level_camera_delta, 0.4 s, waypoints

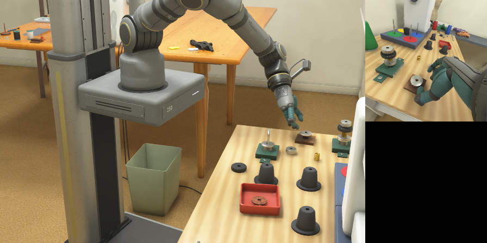R 308 504 1185, 48 86 -19, -37 0 -93, 29, tips 13 10 91, 13 68 92, 5 37 62. Base. Camera 544, 0 38 92, 100 0 0

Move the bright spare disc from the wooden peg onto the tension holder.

R514511491500500500500t500500500i500500500m500500500
